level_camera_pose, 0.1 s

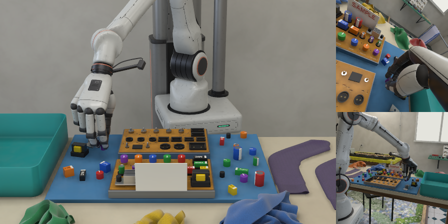R -200 619 1329, 1 100 0, -25 0 -97, 5, tips 21 54 177, 34 81 178, 8 80 178, -14 57 89, -30 57 80. Base. Camera 684, 0 37 93, 100 1 0
R450655582501600500475500403005t500500500i500500500m500500500r500500500l500500500 B500500500

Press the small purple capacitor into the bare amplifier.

R453651583501600501463501407000t501508498i499495498m500496498r500501496l501501498
